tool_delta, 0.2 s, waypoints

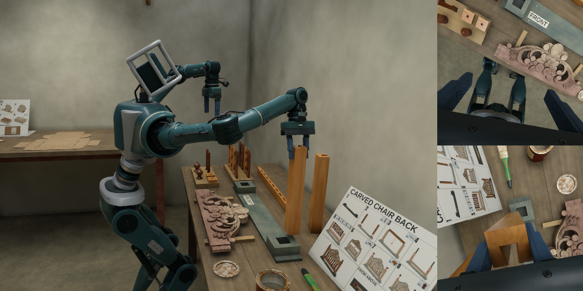R 290 339 1110, 5 97 -26, -98 1 -17, 44. L -28 265 1552, 0 100 0, 43 0 -90, 110. Base. Camera 1419, 1 27 96, 100 -2 0

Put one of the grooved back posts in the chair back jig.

R508530508499500499490 L500500500500500500500 B500500500
